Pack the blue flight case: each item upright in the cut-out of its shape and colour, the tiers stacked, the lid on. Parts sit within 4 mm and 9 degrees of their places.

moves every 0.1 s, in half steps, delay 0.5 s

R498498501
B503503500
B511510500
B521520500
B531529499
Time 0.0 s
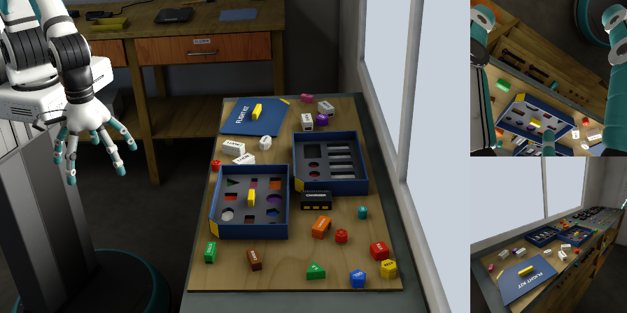C532 R408660517500600500539500592158t500410647i585472647m553573647r447573647l415472647e363540588

B538536499
B542540499
B543541500
B542539500
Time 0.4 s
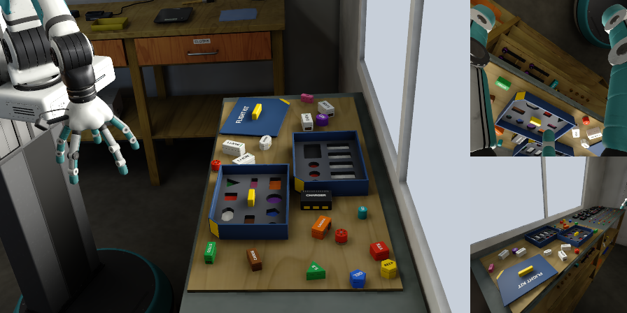C532 R413659519500600500539500592158t500410647i585472647m553573647r447573647l415472647e369540590

B537535499
B530529499
B521520500
B511510500
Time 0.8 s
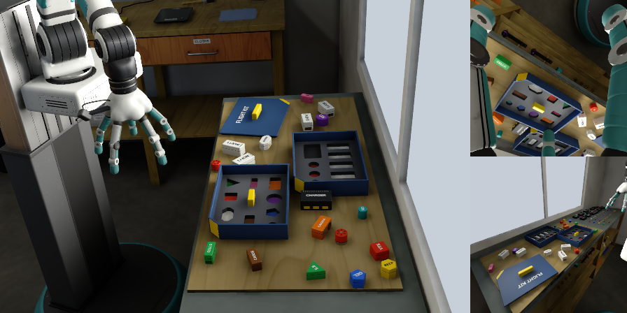C532 R436660528500600500539500592158t500410647i585472647m553573647r447573647l415472647e391540599

hold
hold
hold
hold
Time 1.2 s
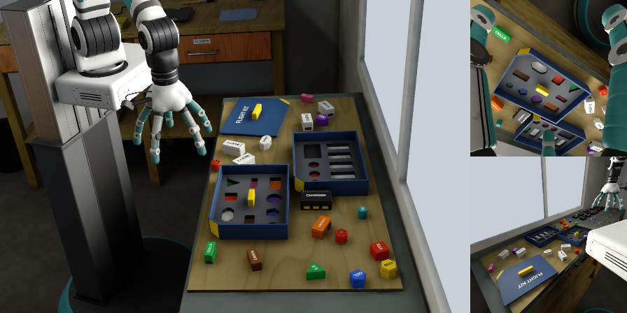C532 R454659535499600500539500592158t500410647i585472647m553573647r447573647l415472647e409539606

hold
hold
hold
hold
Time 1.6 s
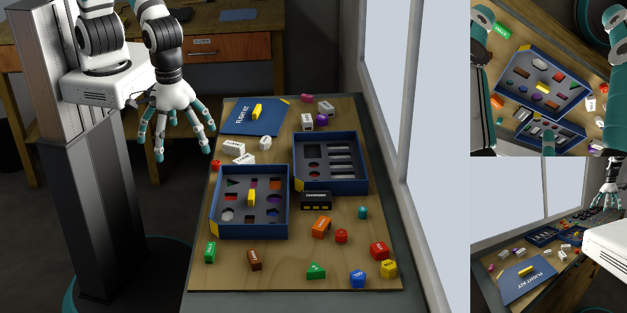C532 R454659534500600500539500592158t500410647i585472647m553573647r447573647l415472647e409539606

hold
Ri505498498l495498498
Ri514496493l486496493
Ri518494490l482494490
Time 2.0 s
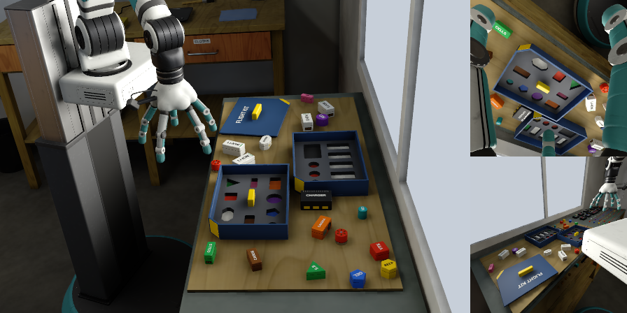C532 R455660534500600500539500592158t500410647i585472647m553573647r447573647l415472647e410540606

Ri520494486l480493486
Ri516495488l484495488
hold
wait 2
R501500491500512500500t500502500m499498500r501498500
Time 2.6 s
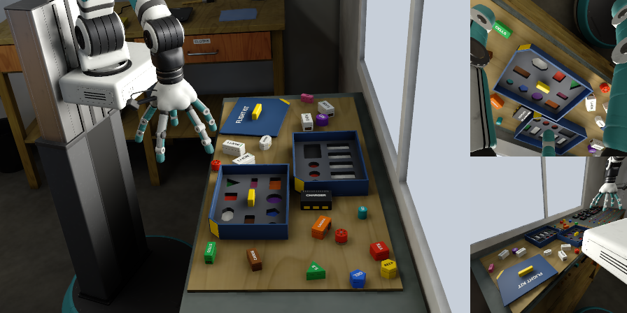C532 R455660534500600500539500592158t500410647i599468640m553573647r447573647l401468640e410540606

R506500481500526500500t500505500m497496500r503496500
R512504466500538500500t500509500m495493500r505493500
R515510457500550500500t500510500m494492500r506492500
R519520449500560500500t500510500m494491500r506491500
